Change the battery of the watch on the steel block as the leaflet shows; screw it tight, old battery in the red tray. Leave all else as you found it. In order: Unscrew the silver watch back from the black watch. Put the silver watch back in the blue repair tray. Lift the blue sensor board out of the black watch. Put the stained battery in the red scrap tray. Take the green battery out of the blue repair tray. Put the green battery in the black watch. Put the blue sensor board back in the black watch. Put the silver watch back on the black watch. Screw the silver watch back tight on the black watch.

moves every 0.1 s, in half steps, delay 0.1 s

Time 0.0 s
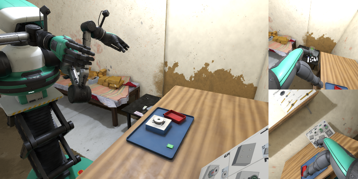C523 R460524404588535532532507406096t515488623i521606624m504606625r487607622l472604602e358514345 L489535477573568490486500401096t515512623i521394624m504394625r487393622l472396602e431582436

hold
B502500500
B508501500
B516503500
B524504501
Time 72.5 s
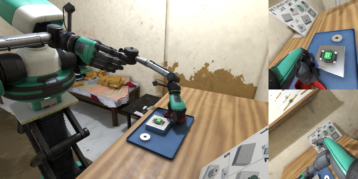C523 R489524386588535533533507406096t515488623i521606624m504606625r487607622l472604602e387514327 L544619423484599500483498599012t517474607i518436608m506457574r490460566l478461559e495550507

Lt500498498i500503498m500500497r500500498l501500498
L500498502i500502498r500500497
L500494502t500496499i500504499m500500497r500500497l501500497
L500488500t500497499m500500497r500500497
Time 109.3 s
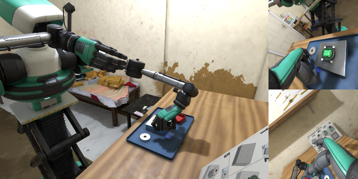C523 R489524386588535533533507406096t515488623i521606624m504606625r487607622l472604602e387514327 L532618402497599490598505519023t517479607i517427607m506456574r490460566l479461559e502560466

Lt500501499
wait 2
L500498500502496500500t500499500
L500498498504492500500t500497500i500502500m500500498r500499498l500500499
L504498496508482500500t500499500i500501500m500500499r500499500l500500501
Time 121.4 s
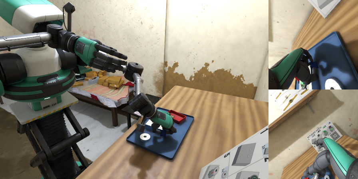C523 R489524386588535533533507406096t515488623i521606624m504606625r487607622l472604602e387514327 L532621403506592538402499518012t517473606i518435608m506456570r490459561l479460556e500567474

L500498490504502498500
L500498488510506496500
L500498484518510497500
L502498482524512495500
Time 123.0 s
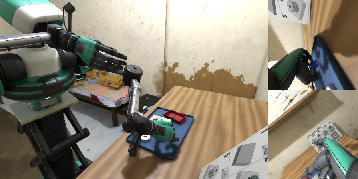C523 R489524386588535533533507406096t515488623i521606624m504606625r487607622l472604602e387514327 L535620396530564571408499540012t516473606i518436607m506456570r490459562l479460556e498566454

L500500500500498500500
L498500502502496500500
L496500504504492498500
L492500508506486498500
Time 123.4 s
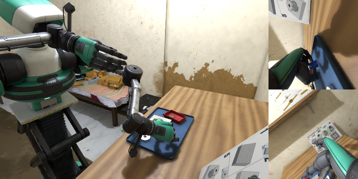C523 R489524386588535533533507406096t515488623i521606624m504606625r487607622l472604602e387514327 L535620396529563572408499538011t517473607i518436607m506456570r490459562l479460556e498566453

L490500510508482498500
L490500514510480498500
L490500512510480496500e493494472
L492502512508482496500e499474472
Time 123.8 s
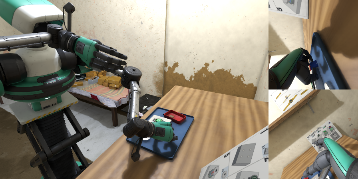C523 R489524386588535533532507406096t515488623i521606624m504606625r487607622l472604602e387514327 L532620399519557580403499525011t517473607i518436607m506456570r490459562l479460556e496567448

L494500510506486498500e505460474
L498498512e506470488
L500498510502496500500e504488500
L502500510e504498506
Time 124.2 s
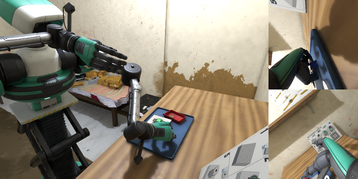C523 R489524386588535533533507406096t515488623i521606624m504606625r487607622l472604602e387514327 L531620401515555582402499518011t517473607i518436607m506456570r490459562l479460556e497562445

L500502508e502500506
L500500506
L500498506
hold
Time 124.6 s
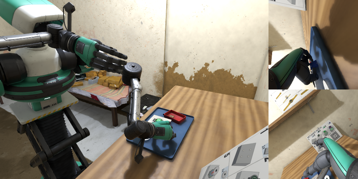C523 R489524386588535533533507406096t515488623i521606624m504606625r487607622l472604602e387514327 L532620402515555583402499518011t517473607i518436607m506456570r490459562l479460556e497561446

L502500504
hold
hold
hold
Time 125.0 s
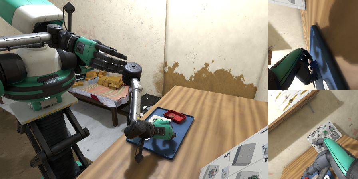C523 R489524386588535533533507406096t515488623i521606624m504606625r487607622l472604602e387514327 L532620403515555583402499518011t517473607i518436607m506456570r490459562l479460556e498561447

L500500502
L500500504
L500500506
hold
L500500504
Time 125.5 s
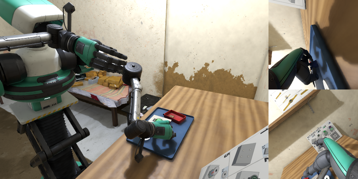C523 R489524386588535533533507406096t515488623i521606624m504606625r487607622l472604602e387514327 L532620403515555583402499518011t517473607i518436607m506456570r490459562l479460556e498561447

hold
hold
L500500504
L500500506
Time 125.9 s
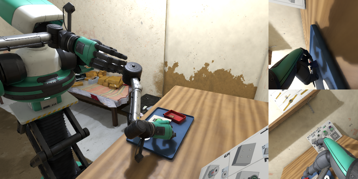C523 R489524386588535533533507406096t515488623i521606624m504606625r487607622l472604602e387514327 L532620404515554583402499518012t517473607i518436607m506456570r490459562l479460556e498561447

Lt500499499i500502501l500500501
hold
hold
L502498504m500500501
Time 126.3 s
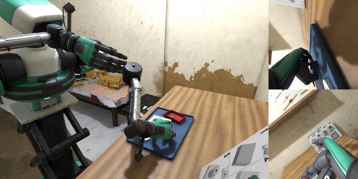C523 R489524386588535533533507406096t515488623i521606624m504606625r487607622l472604602e387514327 L532620404515555583402499518012t517473607i518436608m506456570r490459562l478460556e498561448

hold
hold
hold
L500502504
L500502502
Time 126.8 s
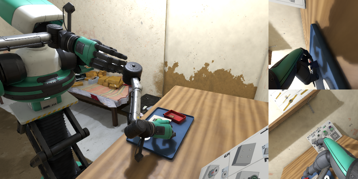C523 R489524386588535533533507406096t515488623i521606624m504606625r487607622l472604602e387514327 L532620404515555583402499518012t517473607i518436608m506456570r490459562l478460557e498561448

L502504502
hold
L500504502
hold
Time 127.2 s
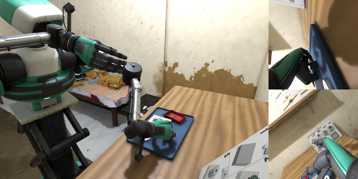C523 R488524386588534533533507406096t515488623i521606624m504606625r487607622l472604602e387514327 L532620404515555583402499518012t517473607i518436608m506456570r490459562l478460557e498562448

L502504504
hold
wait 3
L502502502
L500504500
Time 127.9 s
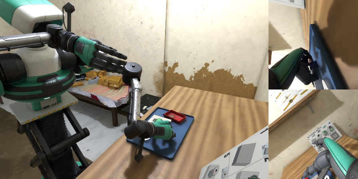C523 R488524386588534533533507406096t515488623i521606624m504606625r487607622l472604602e387514327 L532621404515555582402499518012t517473607i518436608m506456570r490459562l478460557e498562448

L500504498
L500504496
L500502494
L500500494
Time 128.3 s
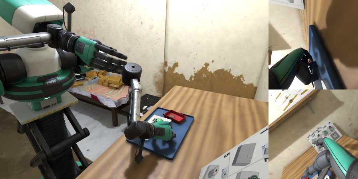C523 R489524386588535533533507406096t515488623i521606624m504606625r487607622l472604602e387514327 L532621403514555583402499518012t516473606i517435609m506456570r490459562l478460557e497562447

hold
hold
hold
hold
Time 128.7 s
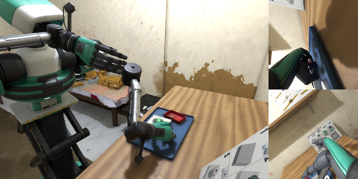C523 R489524386588535533533507406096t515488623i521606624m504606625r487607622l472604602e387514327 L532621402514555583402499518012t517472606i517435609m506456570r490459562l478460557e497562446

hold
L500500502
L500500504
L500500506
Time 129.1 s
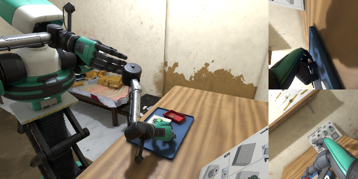C523 R489524386588535533533507406096t515488623i521606624m504606625r487607622l472604602e387514327 L532621403515555582402499518012t517472606i517435609m506456570r490459562l478460557e497562446

L500498506
L500498506
Li500503498
L502500504
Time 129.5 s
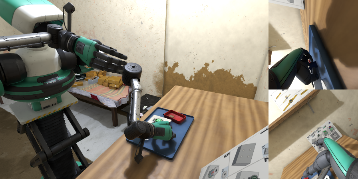C523 R489524386588535533533507406096t515488623i521606624m504606625r487607622l472604602e387514327 L532621403515555582402499518012t517472606i517435609m506456570r490459562l478460557e498562447

hold
hold
L500500502
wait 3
Lt500499500i500502499
Lt500499500i500501500
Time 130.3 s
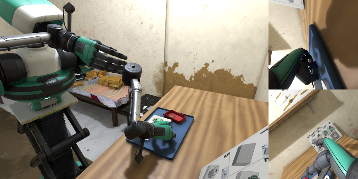C523 R489524386588535533533507406096t515488623i521606624m504606625r487607622l472604602e387514327 L532621403515555583402499518012t517473606i517435608m506456570r490459562l478460557e498562447

Lt500501500i500499500
Lt500502500
L500500500t500503500i500498500
Lt499503500i499497500
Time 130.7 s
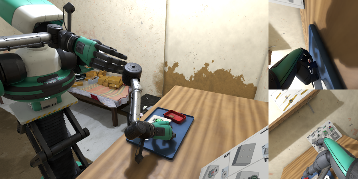C523 R489524386588535533533507406096t515488623i521606624m504606625r487607622l472604602e387514327 L532621404514555583402499518014t517474607i517434608m506456570r490459562l478460557e498562447

Lt499505500i499493500m500500501r500500501l500500501
Lt499503500m500500502r500500502
Lt500502500m500500503l500501502
Li500499500r500500502
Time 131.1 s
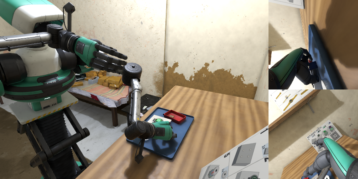C523 R489524386588535533533507406096t515488623i521606624m504606625r487607622l472604602e387514327 L532621404514555583402499518021t516478607i517428608m506456572r490459564l478460557e498562447

hold
Lm500500501r500501501l501500501
Lr500501501
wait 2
L498498502
L498496502
L498492502
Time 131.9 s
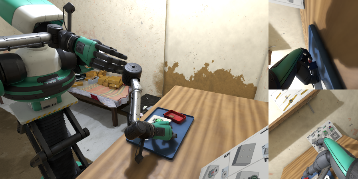C523 R489524386588535533533507406096t515488623i521606624m504606625r487607622l472604602e387514327 L532621404515555583402499518022t516479607i517427608m506456574r490460566l479461559e498562447

L498488500e506484500
L498482500e508474498
L498476500e508468498
L500472500e506468498
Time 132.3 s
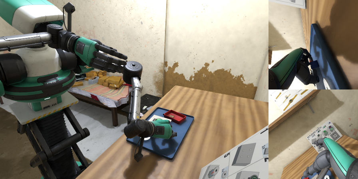C523 R489525386588535533533507406096t515488623i521606624m504606625r487607622l472604602e387514327 L531619404515555582402499518022t516479607i517427608m506456574r490460566l479461559e499559447

L500474500496500500500e506472502
L498478502486500504500e511478520
L496484506474500505500
L494490508464498507500
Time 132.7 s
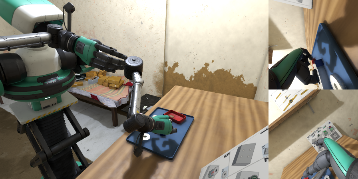C523 R489524386588535533533507406096t515488623i521606624m504606625r487607622l472604602e387514327 L531614404515558580402500518022t516479607i517427608m506456574r490460566l479461559e500554449

L492494510456498509500
L492494512454500509500
L492494512452500509500
L492496512452500509500
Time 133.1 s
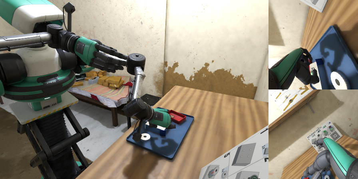C523 R489524386588535533533507406096t515488623i521606624m504606625r487607622l472604602e387514327 L529614405510581557402500518022t516479607i517427608m506456574r490460566l479461559e504552467

L492498512454500511500
L492498512454500511500e496490584
L492496512454498509500
L492498512454498509500
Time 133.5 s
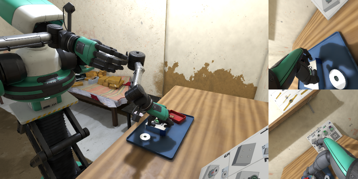C523 R489524386588535533533507406096t515488623i521606624m504606625r487607622l472604602e387514327 L527614406504596527402499518022t516479607i517427608m506456574r490460566l479461559e503551484

L492500510458500509500
L496502508472500505500
L498504504486500504500
L500504500
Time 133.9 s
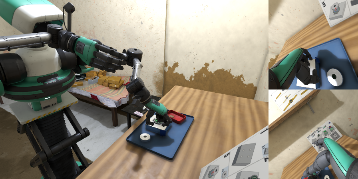C523 R489524386588535533533507406096t515488623i521606624m504606625r487607622l472604602e387514327 L526614407500600503402499518022t516479607i517427608m506456574r490460566l479461559e501550495

hold
hold
hold
hold
L500504500
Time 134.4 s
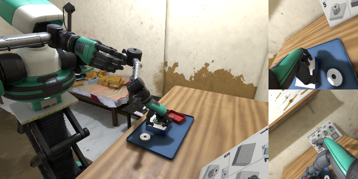C523 R489524386588535533533507406096t515488623i521606624m504606625r487607622l472604602e387514327 L526615407499600502402498518022t516479607i517427608m506456574r490460566l479461559e500550495

L500508500
L500512500
L500510500
L500508500
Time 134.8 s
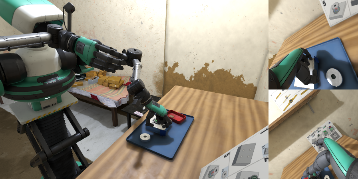C523 R489524386588535533533507406096t515488623i521606624m504606625r487607622l472604602e387514327 L526617407499600502402498518022t516479607i517427608m506456574r490460566l479461559e500551495

L500506500
L500506500
hold
L500502500
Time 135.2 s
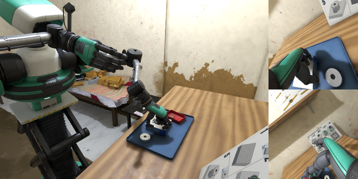C523 R489524386588535533533507406096t515488623i521606624m504606625r487607622l472604602e387514327 L526618407499600502402499518022t516479607i517427608m506456574r490460566l479461559e500551495

L500504500
Li500501500
L500498500
hold
hold
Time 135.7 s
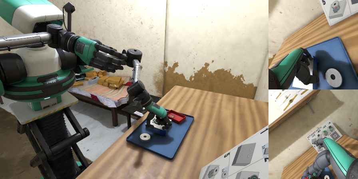C523 R489524386588535533533507406096t515488623i521606624m504606625r487607622l472604602e387514327 L526618407499600502402499518021t516479607i517428608m506456574r490460566l479461559e500552495

hold
Li500499500
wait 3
L498500498
L498500496
L498500494
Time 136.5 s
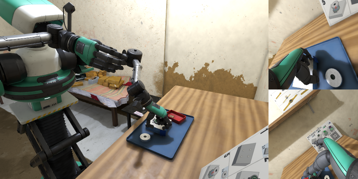C523 R489524386588535533533507406096t515488623i521606624m504606625r487607622l472604602e387514327 L526618406499600502402499518022t516479607i517428608m506456574r490460566l479461559e501552494

L498500492
L498500492
L498498492
L498498494
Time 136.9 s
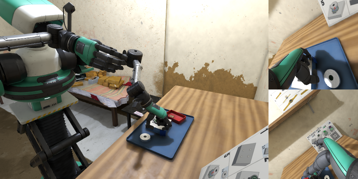C523 R489524386588535533533507406096t515488623i521606624m504606625r487607622l472604602e387514327 L526618405499600502402498518022t516479607i517428608m506456574r490460566l479461559e501552493

L498498494
L500496494
L500494494
L500490496
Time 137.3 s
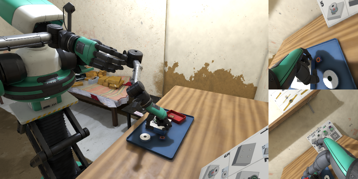C523 R489524386588535533533507406096t515488623i521606624m504606625r487607622l472604602e387514327 L526617404499600502402499518022t516479607i517428608m506456574r490460566l479461559e501552492

L498488498
L498490498
hold
L500498500
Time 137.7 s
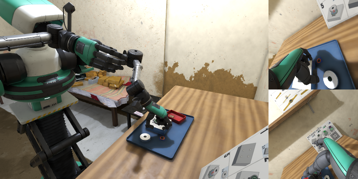C523 R489524386588535533533507406096t515488623i521606624m504606625r487607622l472604602e387514327 L525616403499600502402499518022t516479607i517428608m506456574r490460566l479461559e501552492

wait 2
L504502496502502498500
L508506492506504498500
L514514486510508496500
L520520483512510496500
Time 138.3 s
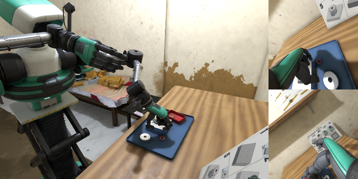C523 R489524386588535533533507406096t515488623i521606624m504606625r487607622l472604602e387514327 L527617402500600505402499520022t516479607i517428608m506456574r490460566l479461559e502552489

L518526483512508496500
L514524488510506496500
L508518494506504498500
L504510498
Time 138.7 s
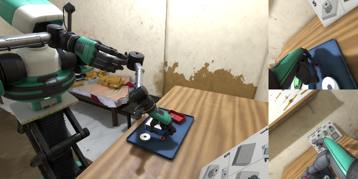C523 R489524386588535533532507406096t515488623i521606624m504606625r487607622l472604602e387514327 L530621399503599513403499525022t516479607i517428608m506456574r490460566l479461559e503554484

hold
hold
hold
L500502500500502500500
L500506500500504500500
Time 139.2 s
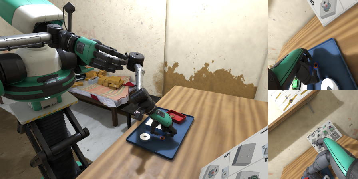C523 R489524386588535533533507406096t515488623i521606624m504606625r487607622l472604602e387514327 L531622399502599513403499526022t516479607i517428608m506456574r490460566l479461559e503555484

L500510500500504500500
L500510500
L498510500
L498506500
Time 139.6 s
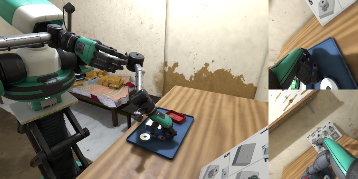C523 R489524386588535533533507406096t515488623i521606624m504606625r487607622l472604602e387514327 L531624399503599513404499528022t516479607i517428608m506456574r490460566l479461559e503555484

L500504500
L500500500
hold
Lr499500501
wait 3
L500500500506502498500t500499500i500501500
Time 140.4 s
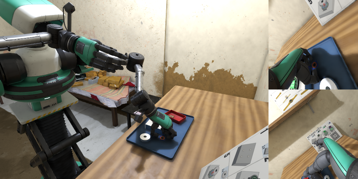C523 R489524386588535533533507406096t515488623i521606624m504606625r487607622l472604602e387514327 L530625399503599513404499528022t516479607i517428608m506456574r490460566l479461559e503555484

L498498500518502495500t500498499i500502499m500500499r500500499l500500499
L498498498524500493500m500500498r500500498l500500498
L498498498516500494500t500499500i500501500m500500497
Lm500500501r500500501l500500501
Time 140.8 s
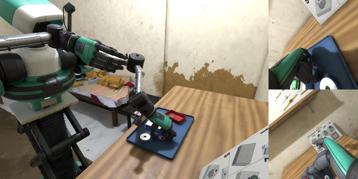C523 R489524386588535533532507406096t515488623i521606624m504606625r487607622l472604602e387514327 L530624400506597522404499529020t516477606i517429607m506456573r490460565l479461559e503556480

L498500502i500501500
L498502500
L500504500t500499500
L500506500
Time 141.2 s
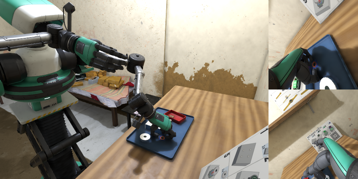C523 R489524386588535533533507406096t515488623i521606624m504606625r487607622l472604602e387514327 L530625400507597525404499529019t516477606i517430607m506456574r490460566l478461559e503556478

hold
L500504500i500500501
L500500500
Li500499501
hold
